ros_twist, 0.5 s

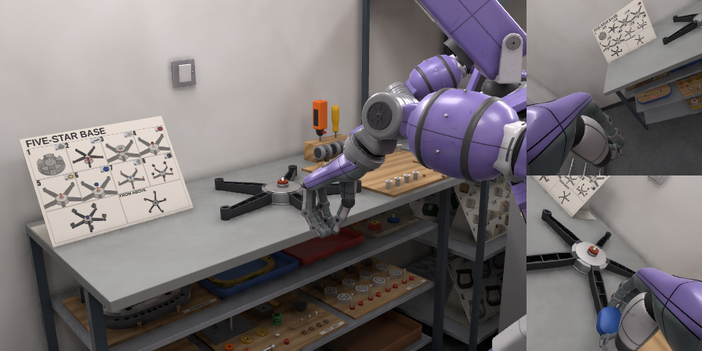R 423 -455 116, 1 0 -100, 96 -27 1, 35, tips 15 20 124, 24 71 125, 6 71 125, -10 43 56. L 380 338 222, 0 0 -100, -97 24 0, 0, tips 14 -41 123, 22 -50 125, 4 -50 125, -13 -51 122. Base. Camera 229 1211 582, 28 -92 -29, -96 -28 -4

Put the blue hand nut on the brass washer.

right_twist: {linear: {x: 0.000, y: 0.000, z: 0.000}, angular: {x: 0.00, y: 0.00, z: 0.00}}
right_gripper: {position: 0.020}
right_thumb: {thumb_x: 0.000, thumb_y: 0.000, thumb_z: 0.000}
right_index: {index_x: 0.000, index_y: 0.000, index_z: 0.000}
right_middle: {middle_x: 0.000, middle_y: 0.000, middle_z: 0.000}
right_ring: {ring_x: 0.000, ring_y: 0.000, ring_z: 0.000}
left_twist: {linear: {x: 0.000, y: 0.000, z: 0.000}, angular: {x: 0.00, y: 0.00, z: 0.00}}
left_gripper: {position: 0.000}
left_thumb: {thumb_x: 0.000, thumb_y: 0.000, thumb_z: 0.000}
left_index: {index_x: 0.000, index_y: 0.000, index_z: 0.000}
left_middle: {middle_x: 0.000, middle_y: 0.000, middle_z: 0.000}
left_ring: {ring_x: 0.000, ring_y: 0.000, ring_z: 0.000}
cmd_vel: {linear: {x: 0.060, y: -0.026}, angular: {z: 0.088}}
